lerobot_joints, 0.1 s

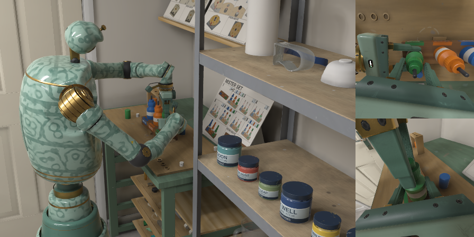R joints 49 2 -53 78 102 -60 -39, 470 182 91, -4 94 -34, 100 4 0, 50. L joints 84 41 -74 107 126 -124 -75, 469 183 136, 0 0 -100, 3 100 0, 49. Torso joints 320. Base. Camera 102 -1835 873, 19 92 -35, 98 -21 0
{"right_j1.pos": 49.0, "right_j2.pos": 2.0, "right_j3.pos": -52.7, "right_j4.pos": 77.5, "right_j5.pos": 101.5, "right_j6.pos": -59.7, "right_j7.pos": -38.8, "right_grip.pos": 46, "left_j1.pos": 84.3, "left_j2.pos": 40.9, "left_j3.pos": -73.5, "left_j4.pos": 106.7, "left_j5.pos": 126.0, "left_j6.pos": -124.4, "left_j7.pos": -74.8, "left_grip.pos": 45, "t1.pos": 319.8, "forward.pos": 0.0, "left.pos": 0.0, "turn_left.pos": 0.0}

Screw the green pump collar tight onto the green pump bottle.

{"right_j1.pos": 49.0, "right_j2.pos": 2.0, "right_j3.pos": -52.7, "right_j4.pos": 77.6, "right_j5.pos": 101.5, "right_j6.pos": -59.7, "right_j7.pos": -38.7, "right_grip.pos": 38, "left_j1.pos": 88.2, "left_j2.pos": 41.6, "left_j3.pos": -78.5, "left_j4.pos": 106.4, "left_j5.pos": 125.9, "left_j6.pos": -119.8, "left_j7.pos": -52.8, "left_grip.pos": 45, "t1.pos": 319.8, "forward.pos": 0.1, "left.pos": -0.1, "turn_left.pos": 0.0}
